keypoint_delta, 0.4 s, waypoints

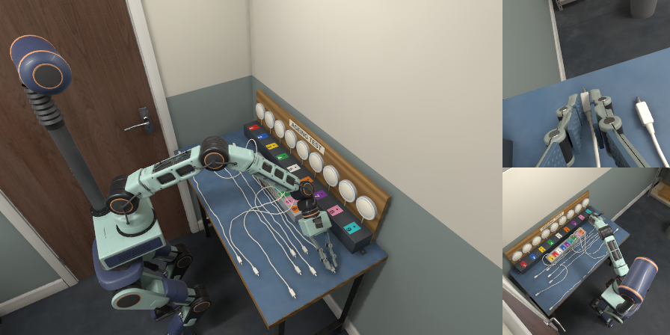R 248 987 580, 33 70 -63, -90 3 -44, 11. Base. Camera 1024, -3 66 75, 100 4 0

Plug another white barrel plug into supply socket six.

R496366519466550562482554578 B500500500
